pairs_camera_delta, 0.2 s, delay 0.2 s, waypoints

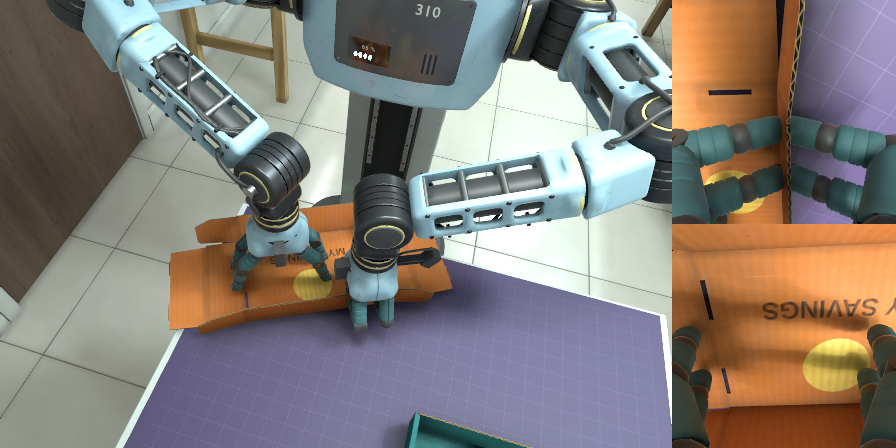R -84 68 753, -5 59 81, 99 -9 13, 112, tips 19 -66 131, 19 67 131, -19 66 131, -19 -66 131. L 41 118 739, -5 59 81, 15 80 -58, 0, tips 19 5 107, 19 -6 107, -19 -5 107, -19 7 107. Base. Camera 677, 5 -59 -81

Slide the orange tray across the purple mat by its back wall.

R: position x=+22 y=+8 z=-5 rotation rx=-0.2 ry=+4.2 rz=+5.6 thumb thumb_x=+0 thumb_y=+1 thumb_z=+0 index index_x=+0 index_y=+0 index_z=+0 middle middle_x=+0 middle_y=+0 middle_z=+0 ring ring_x=+0 ring_y=+0 ring_z=+0 | L: position x=+13 y=+21 z=-15 rotation rx=-0.2 ry=+4.4 rz=+6.0 thumb thumb_x=+0 thumb_y=-10 thumb_z=-8 index index_x=+0 index_y=+15 index_z=-13 middle middle_x=+0 middle_y=+14 middle_z=-11 ring ring_x=+0 ring_y=-13 ring_z=-12 | base forward=+0 left=+0 turn_left=+0.0
